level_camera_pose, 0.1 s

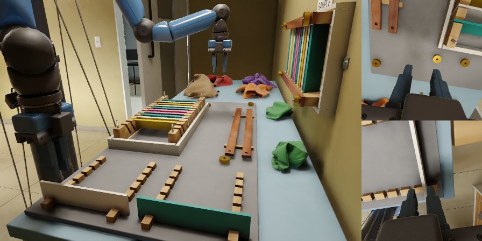R -253 235 419, 0 100 1, -28 1 -96, 18. L 166 134 1063, 0 100 0, -96 0 28, 32. Base. Camera 328, -1 32 95, 100 3 0
R437559355500600501472501404018 L541534516500600500404500528032 B500500500

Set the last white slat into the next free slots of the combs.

R437559354500600500472499404018
